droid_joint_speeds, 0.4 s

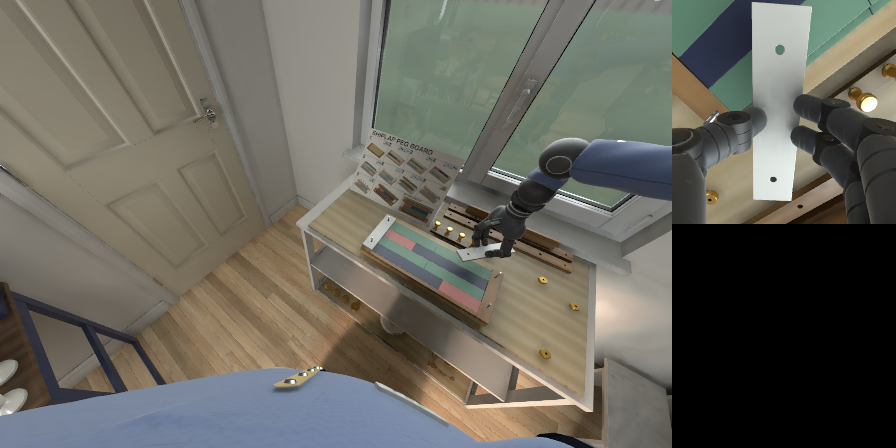R joints 101 57 -116 111 -72 -1 119, 687 -393 862, 2 0 -100, 92 40 1, 21, tips 0 -26 177, 15 17 178, -15 17 179. Torso joints 704. Base. Camera 132 10 1516, 63 15 -76, 23 -97 -1

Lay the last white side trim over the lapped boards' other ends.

[0.08, 0.29, -0.11, 0.45, -0.03, -0.15, -1.02, 0.96, 0.000, 0.000, 0.000, 0.000, 0.000, 0.000, 0.000, 0.000, 0.000, 0.004, 0.000, 0.000, 0.000]
